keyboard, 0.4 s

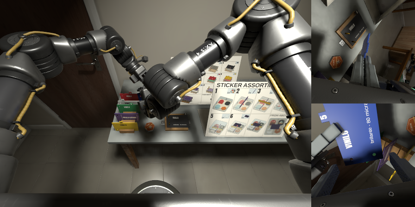R -56 405 352, -38 68 63, 27 73 -63, 99. L -20 403 427, 62 69 -38, 38 -68 -62, 2. Base. Head 0 50. Camera 617, 0 77 64, 100 0 0

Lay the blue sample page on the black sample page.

R> a4 f12 w13 L> x2
